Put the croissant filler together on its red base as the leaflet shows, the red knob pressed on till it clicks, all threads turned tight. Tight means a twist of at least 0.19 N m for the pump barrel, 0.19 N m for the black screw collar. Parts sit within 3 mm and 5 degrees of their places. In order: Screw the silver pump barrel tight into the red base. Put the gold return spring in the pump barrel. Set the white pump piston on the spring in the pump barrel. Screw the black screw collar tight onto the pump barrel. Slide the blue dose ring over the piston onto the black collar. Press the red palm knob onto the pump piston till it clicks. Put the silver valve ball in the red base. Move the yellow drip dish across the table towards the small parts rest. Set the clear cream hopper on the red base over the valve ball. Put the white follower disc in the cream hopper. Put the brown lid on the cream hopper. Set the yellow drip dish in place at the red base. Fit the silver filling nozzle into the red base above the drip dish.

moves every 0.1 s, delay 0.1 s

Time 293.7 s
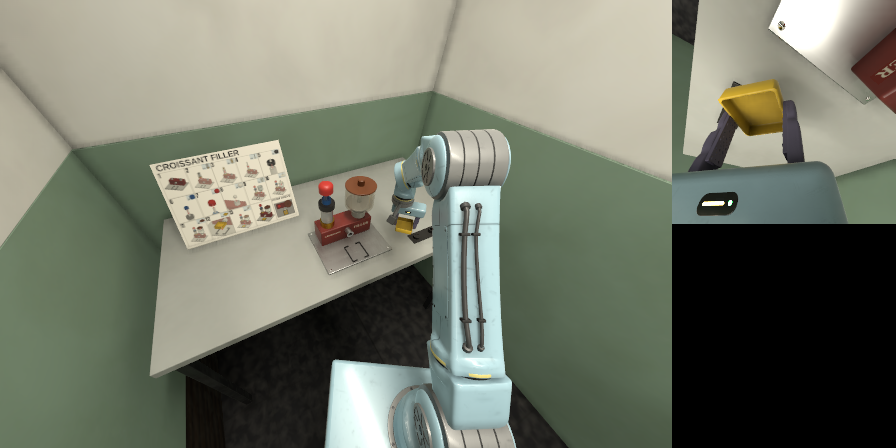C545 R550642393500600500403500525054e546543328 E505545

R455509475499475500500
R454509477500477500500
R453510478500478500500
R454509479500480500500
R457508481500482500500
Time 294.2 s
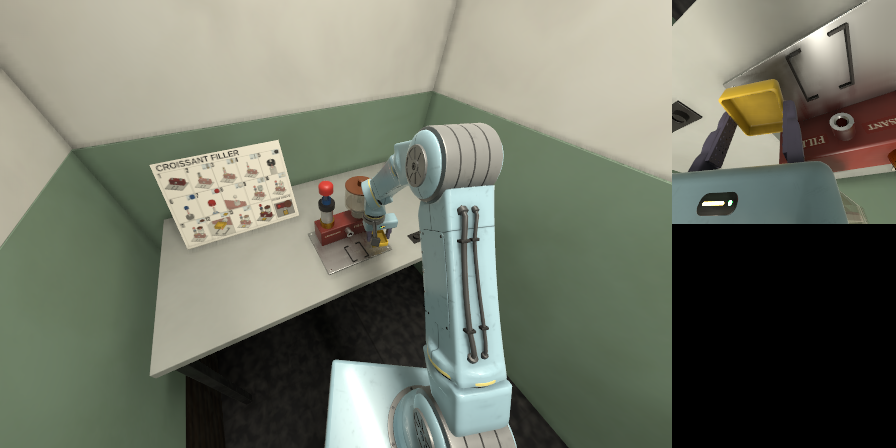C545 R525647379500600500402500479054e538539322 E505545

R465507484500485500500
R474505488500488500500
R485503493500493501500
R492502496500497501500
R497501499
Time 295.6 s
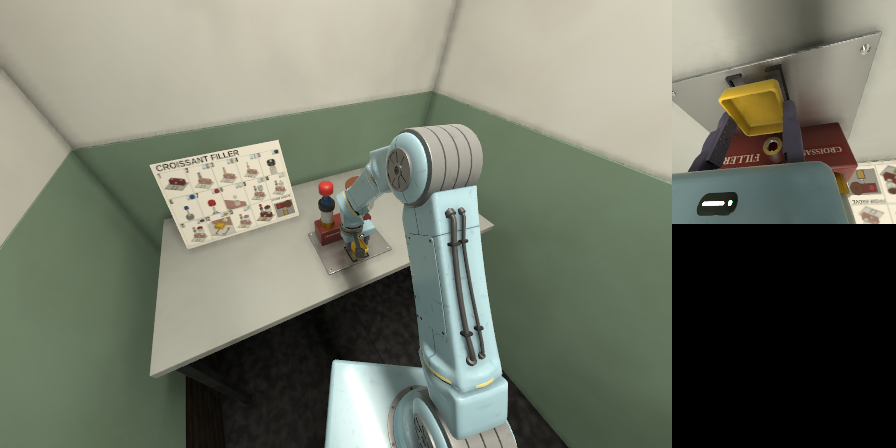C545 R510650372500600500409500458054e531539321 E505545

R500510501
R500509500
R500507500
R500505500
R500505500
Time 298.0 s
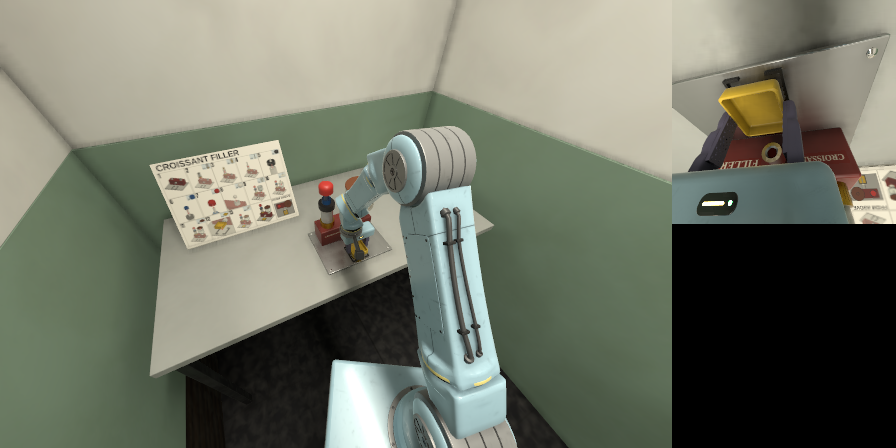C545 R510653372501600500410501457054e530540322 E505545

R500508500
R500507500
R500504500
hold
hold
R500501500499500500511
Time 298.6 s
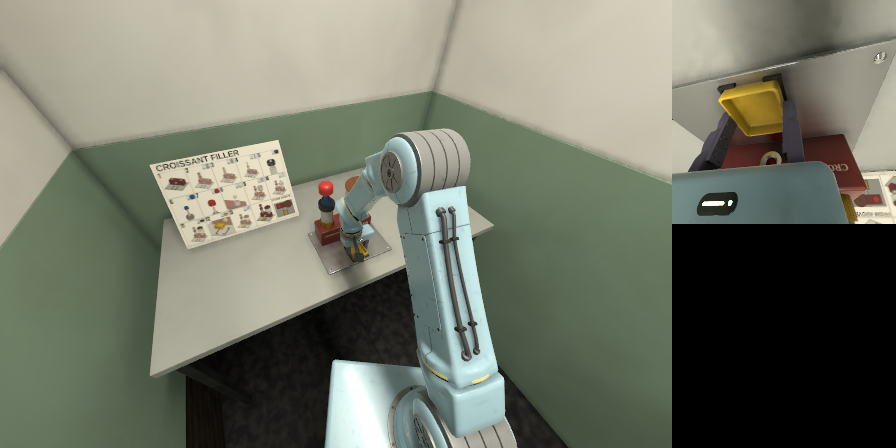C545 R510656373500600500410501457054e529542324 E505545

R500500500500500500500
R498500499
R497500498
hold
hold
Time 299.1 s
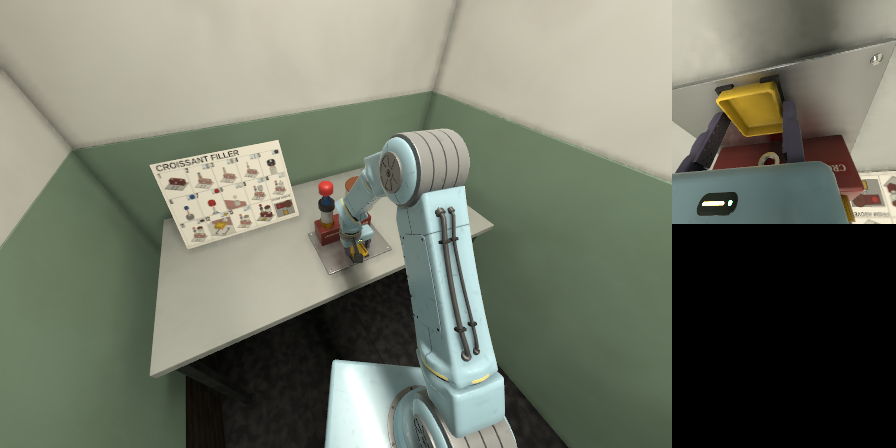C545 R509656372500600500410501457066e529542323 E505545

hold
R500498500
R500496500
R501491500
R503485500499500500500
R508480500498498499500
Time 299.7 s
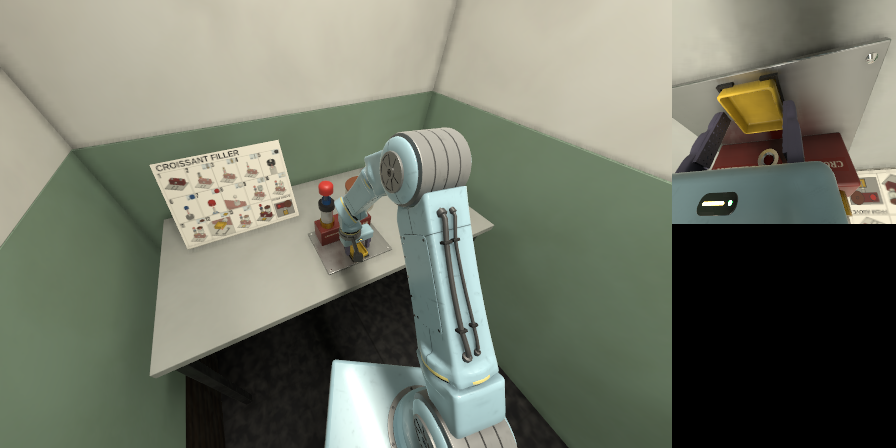C545 R509654372500600500410501457066e529541322 E505545

R516478500496496497460
R529478500493493495500
R539481500490490494500
R547485500488489492500
R552486501487487491500
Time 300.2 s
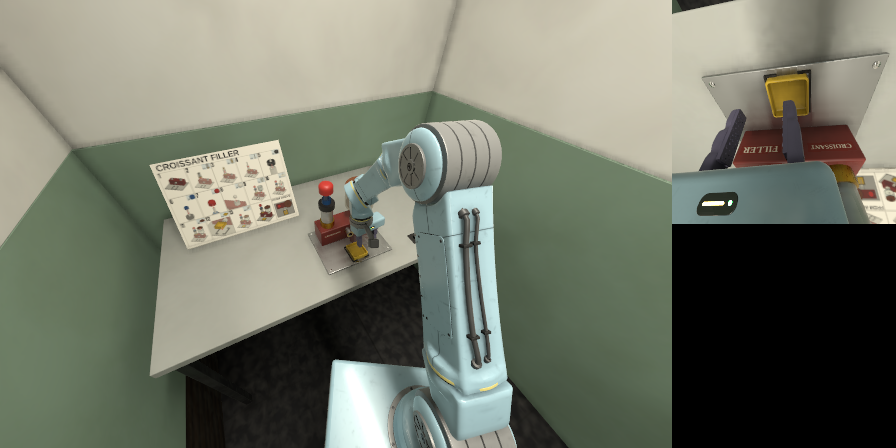C545 R518644372506600493413502450046e535537319 E505545

R554489502487487491500
R555493504487487490500
R554498507488487489500e505512515
R554501510488486489500e503515518
R553503512489487488500
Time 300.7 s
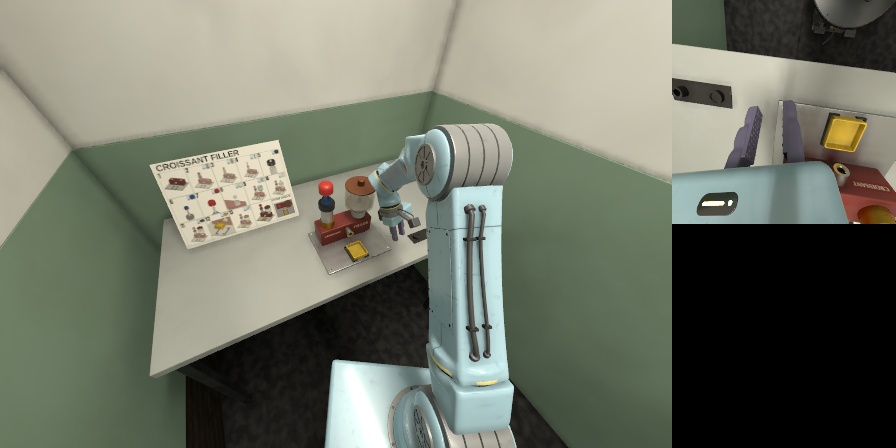C545 R550638374529592473430501429026e542540324 E505545

R554505514490487488500
R553506516491486487500
R552505518492486486500
R548505523493487486500
R543504529494487486500
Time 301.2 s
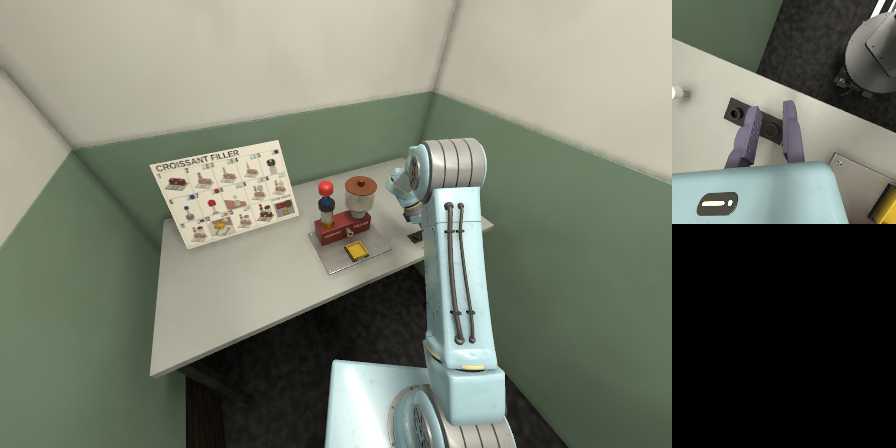C545 R579640382557576468450500413026e544551335 E505545

R538503537494486485500
R533501543495486485500
R529501547495486485500
R525500546496486485500
R519500538497489488500
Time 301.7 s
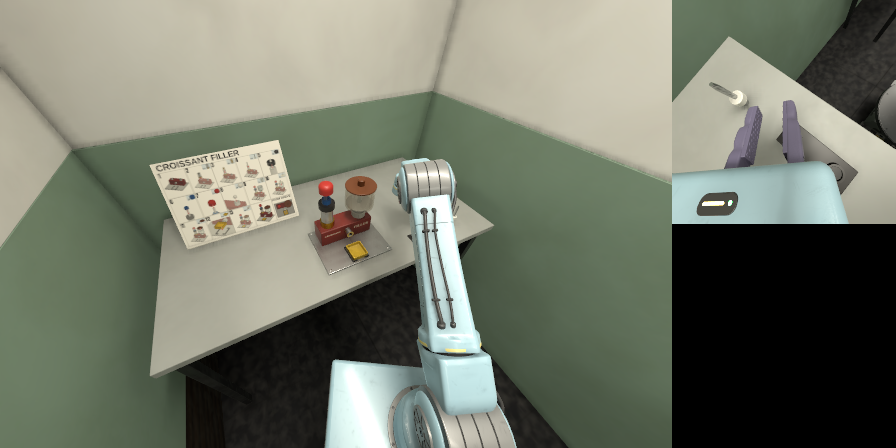C545 R600641402581554477473500404026e543568347 E505545

R515500530498491491500
R509501519499494494500
R503501510
R501500504
hold
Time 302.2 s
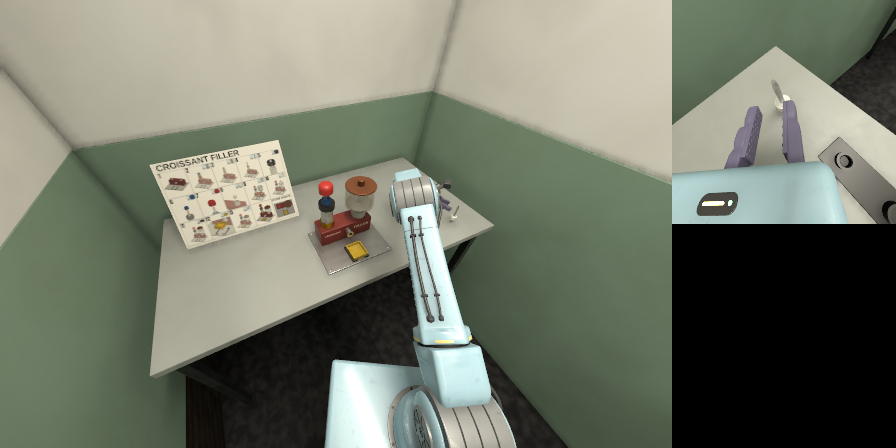C545 R607641415590541487486499401026e543581353 E505545

R500500500500499500500
hold
hold
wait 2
R502502500
R504505499501500500500
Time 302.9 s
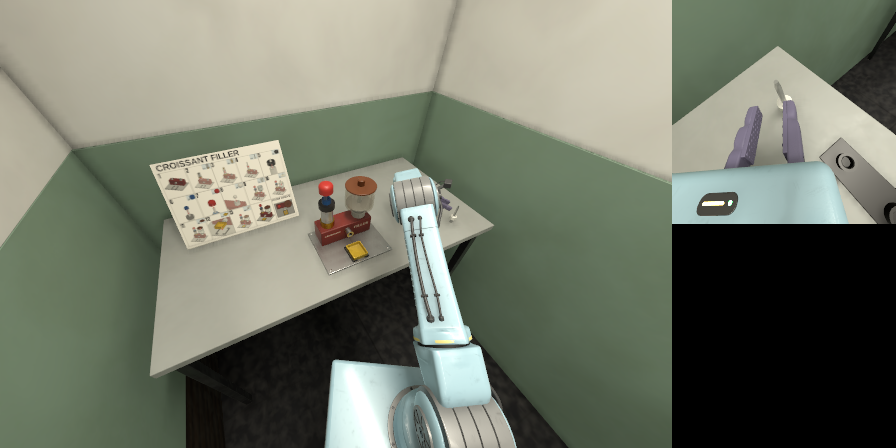C545 R607641416591541487486500401026e543581353 E505545

R509511498
R513514497501500500500
R515514498
R514511498
R509508499
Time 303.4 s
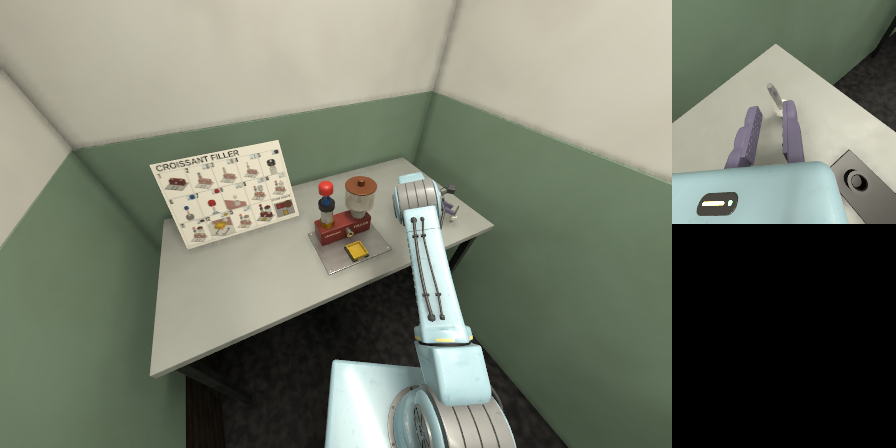C545 R612647415591541488486501401026e546583354 E505545

R505504500500500501488
R502501501
R501500502
hold
hold
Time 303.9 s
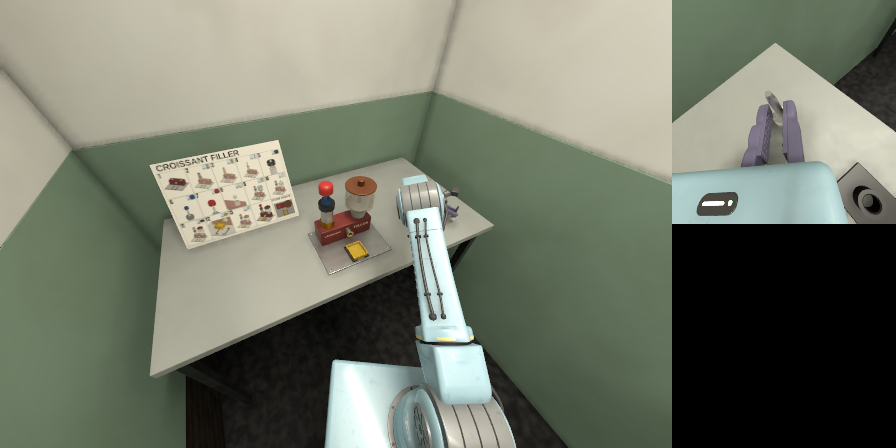C545 R615649415590542488486501401014e548585354 E505545

hold
R500500500500500500486
hold
hold
hold
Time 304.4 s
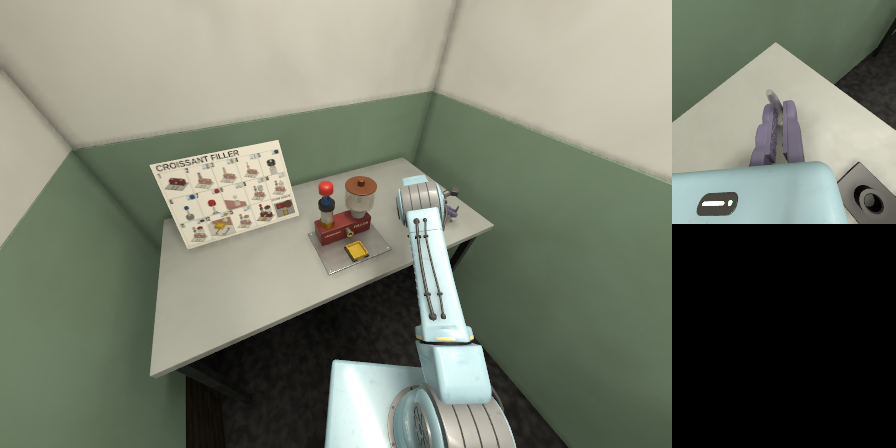C545 R615649415590542488486501401007e548585354 E505545

hold
hold
hold
hold
R500498500
R500496500
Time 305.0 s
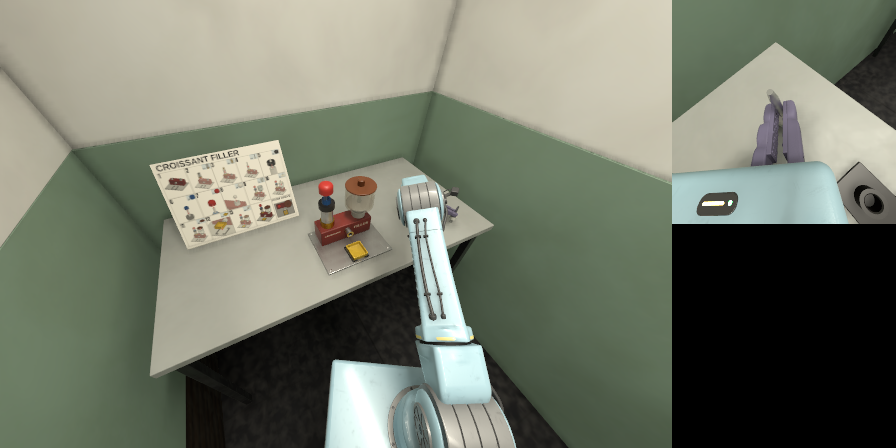C545 R615649415590542488486501401006e548585354 E505545

R498491499501501501500
R494486497501502502500
R486481493501504506500
R478480489502507511500
R468483485504510516500
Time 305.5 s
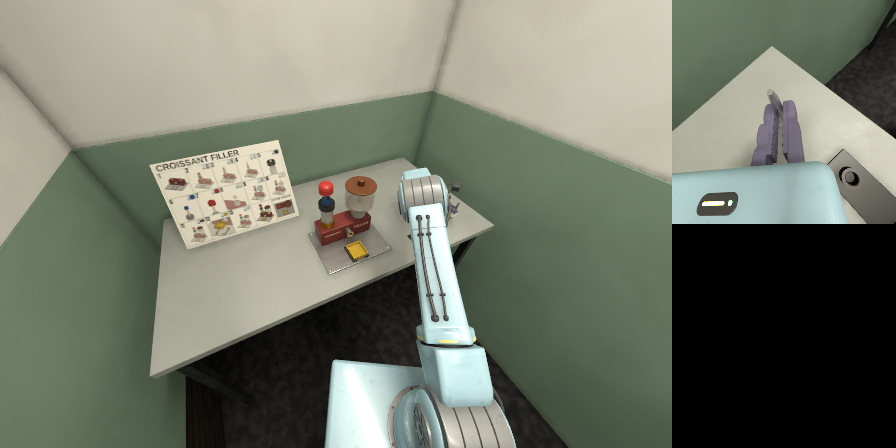C545 R611642413587547485482501402006e547580352 E505545

R461489481506513519500
R456497479507514520500
R454503478508514521500
R452507478509514522500
R451508478510515522500
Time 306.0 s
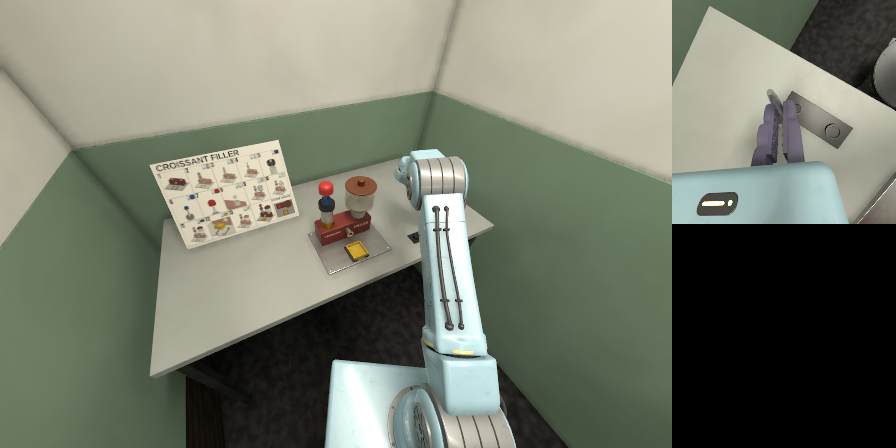C545 R588639402559577475459503409006e547563344 E505545

R451509479511515520500
R452508480512514519500
R452508481514514519500
R452507481515515519500
R451507481516515518500
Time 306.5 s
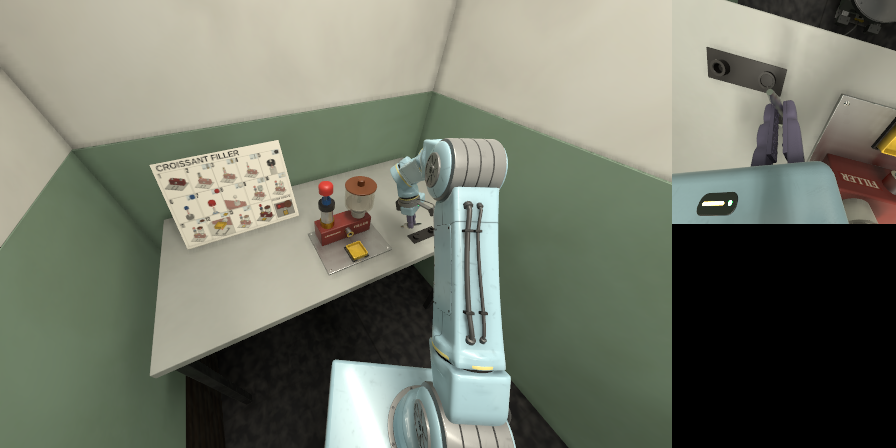C545 R562643391522596485436502423006e551549333 E505545

R453506482516514516500
R452507482517514516500
R453506482518514515500
R455505483519514513500
R458504484518513512500
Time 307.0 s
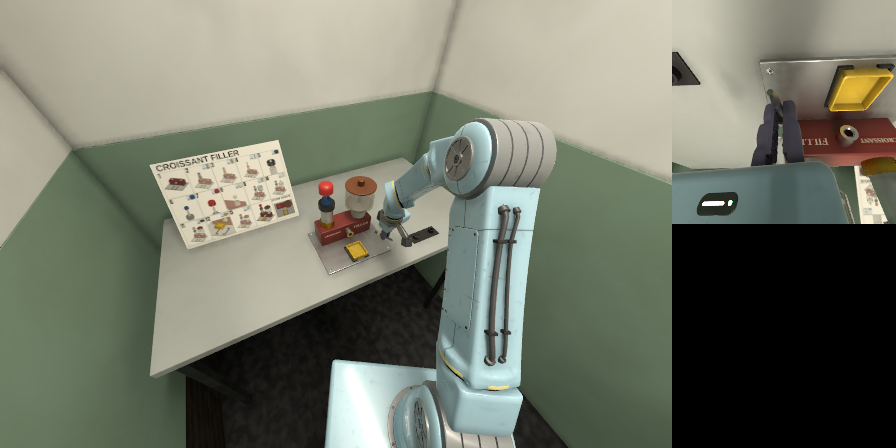C545 R539646383494599511419502441006e551537320 E505545

R466503488514510509500
R474502491511508507500
R484502494507505504500
R493500497504502502500
R497500500
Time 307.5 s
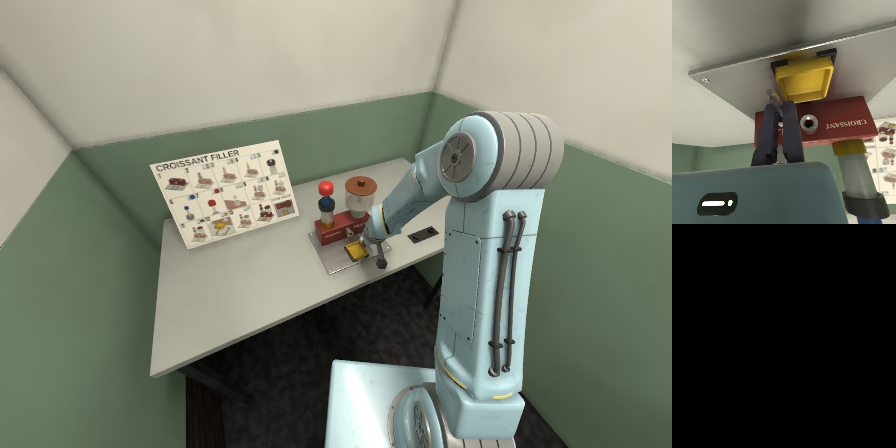C545 R523647376484592536410501457006e546533314 E505545

hold
hold
hold
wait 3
R497500499
R493500497500500501500
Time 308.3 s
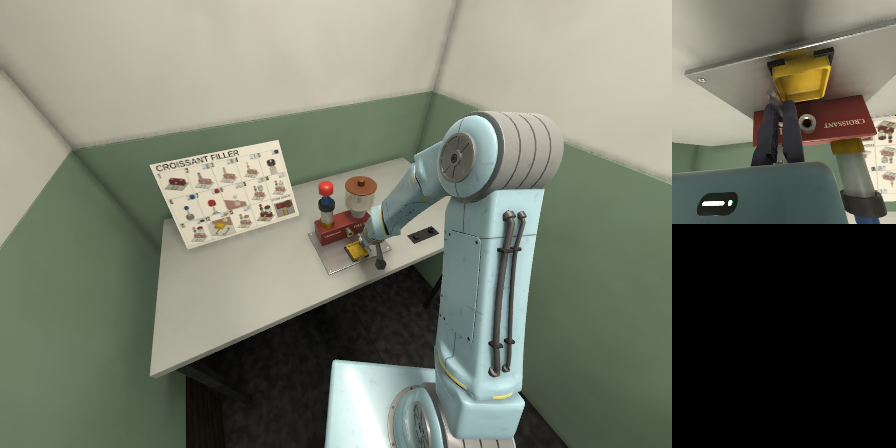C545 R522647376483591537409501458006e546533314 E505545

R488500496
R485500496500499501500
R486500500
R491500504
R495500507
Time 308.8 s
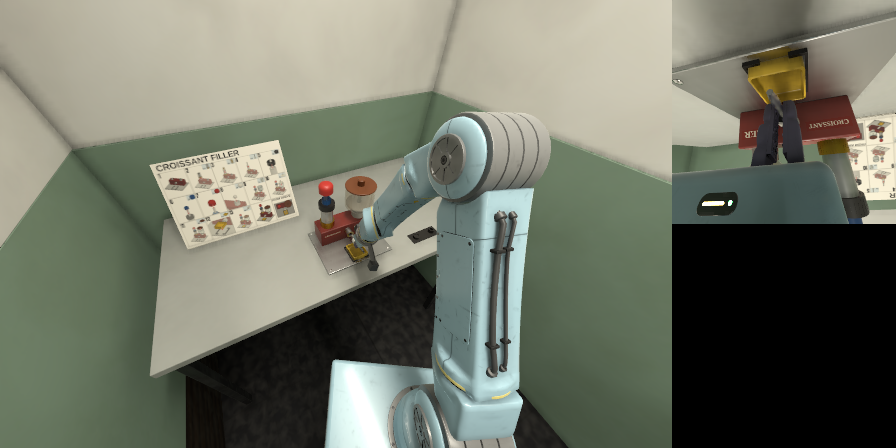C545 R516647375482591537410499457006e542532314 E505545

R497500507
R498500505
R498500503
hold
hold
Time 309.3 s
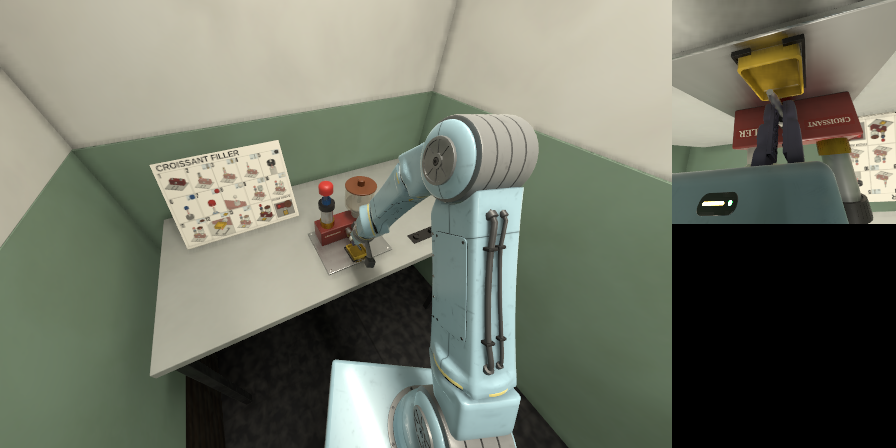C545 R514648378482591537410499457006e541534315 E505545

hold
R500500502
R499499505501500500500
R497499507
R497499509
R497499507
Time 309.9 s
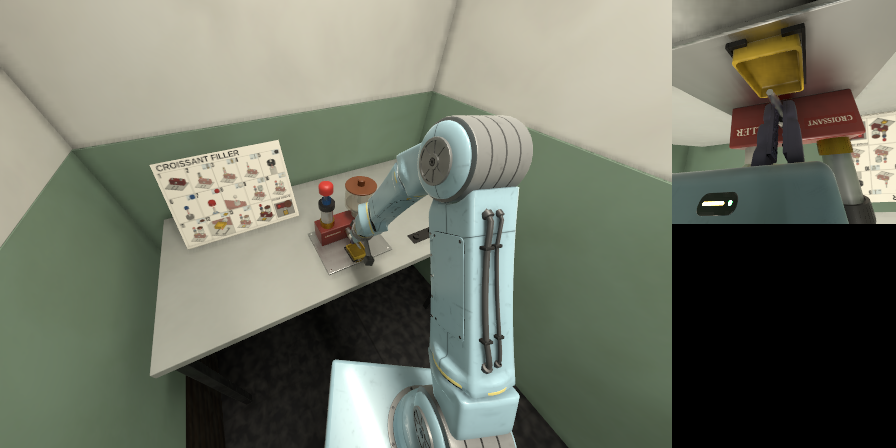C545 R513648380482591537410500457006e540534316 E505545

R499499505
R499499503501500499500
hold
R500499503501500500500
hold
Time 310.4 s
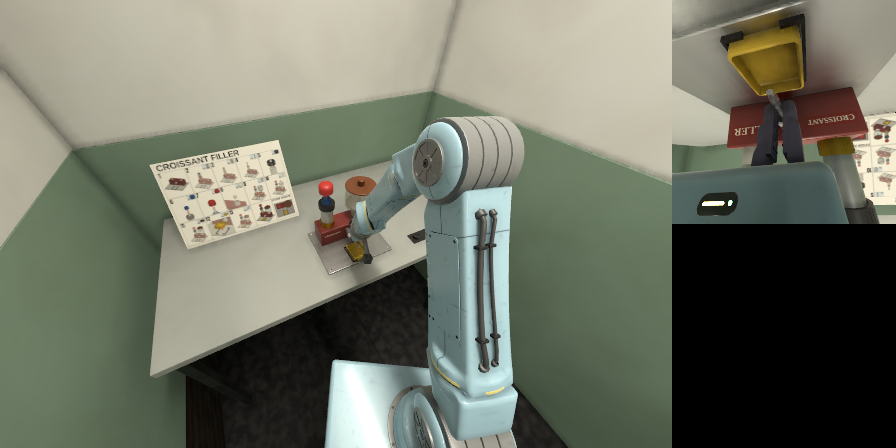C545 R513648381482591537410500457006e538535317 E505545

hold
R500499502501500500513
R500499500
R500500498500500500500
R498500498
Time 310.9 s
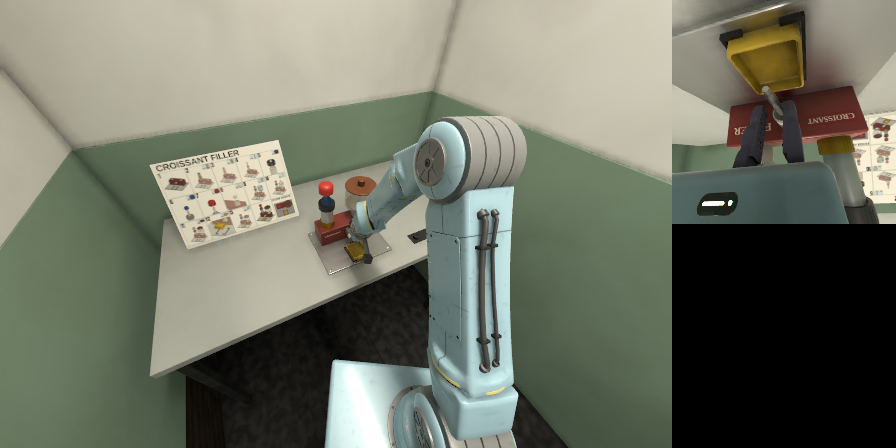C545 R513647381482591537410500457019e539535316 E505545

hold
hold
hold
R500499500
R500497500
R500491499
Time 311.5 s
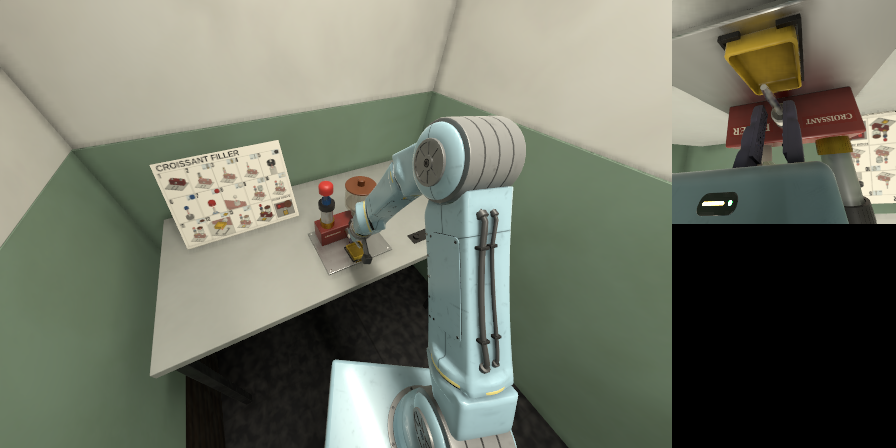C545 R512647380482591537410500457019e539534316 E505545

R500486498
R502478496
R503472494500500500540
R505469488500500500540
R507468484500500500540
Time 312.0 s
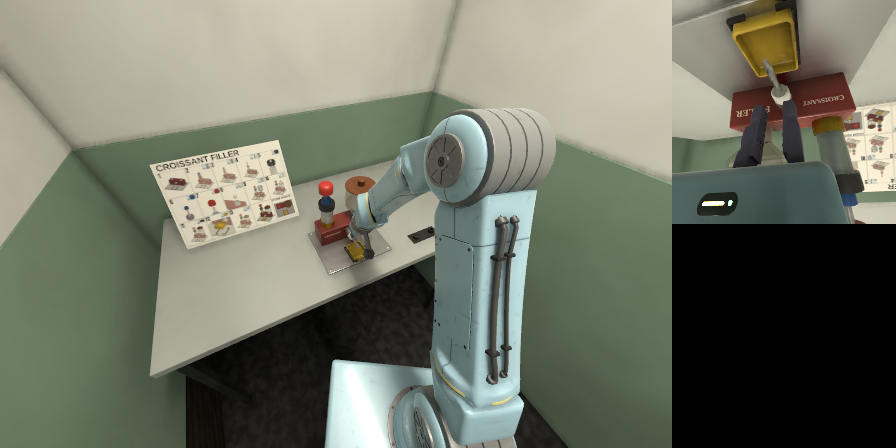C545 R513638379482591537410500457020e540530309 E505545

R509469482500500500540
R508471482500500500531
R507476484
R505482488
R503489494
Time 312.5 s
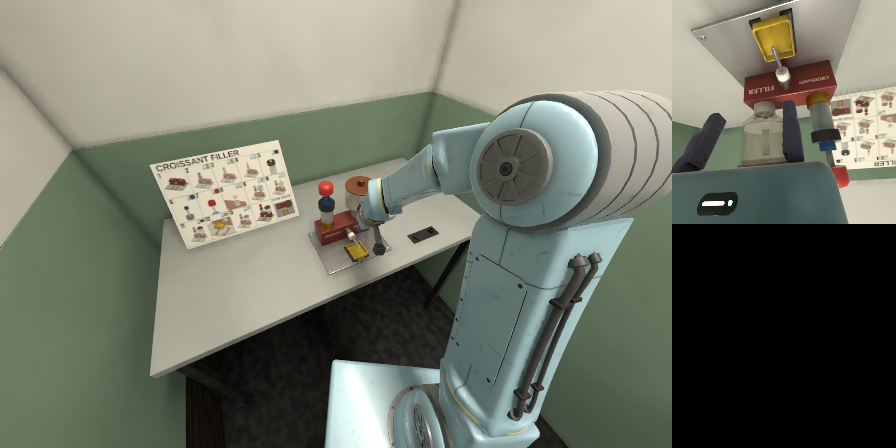C545 R517622370482591538410500457072e544521292 E505545

R502494497
hold
hold
hold
hold
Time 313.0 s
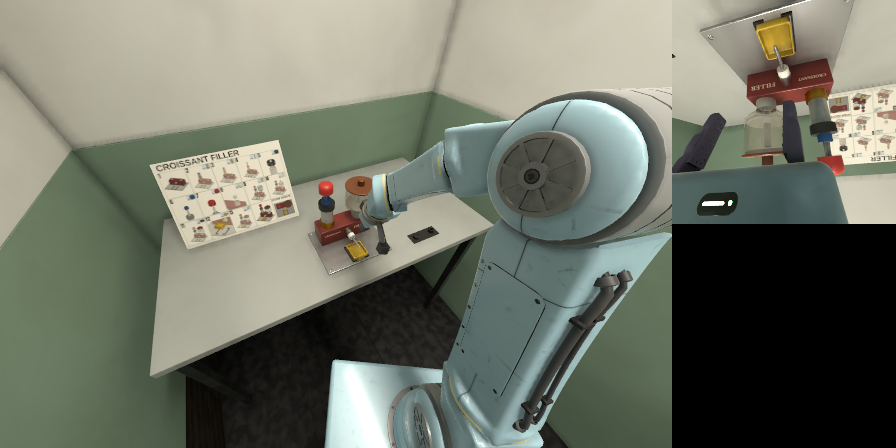C545 R518619368482591537410500457072e544520288 E505545

hold
hold
hold
hold
hold
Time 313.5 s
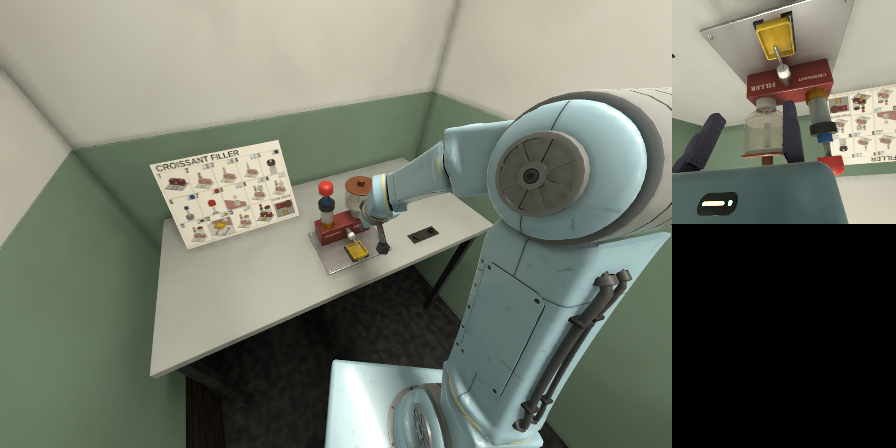C545 R518619368482591537410500457072e544520288 E505545

done
